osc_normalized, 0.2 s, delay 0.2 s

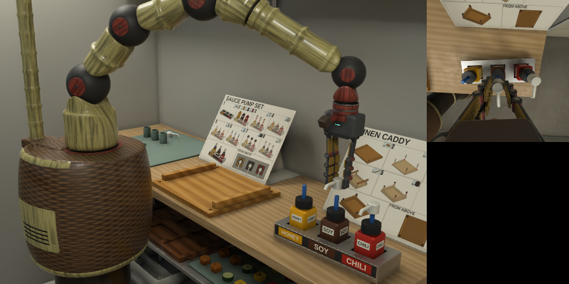R 240 -713 215, 0 2 -100, -21 -98 -1, 28. Base. Camera -938 -1148 664, 78 56 -28, 58 -82 0

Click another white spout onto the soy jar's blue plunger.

[-0.001, 0.005, 0.003, 0.000, 0.000, 0.000, 0.72, 0.000, 0.000, 0.000]
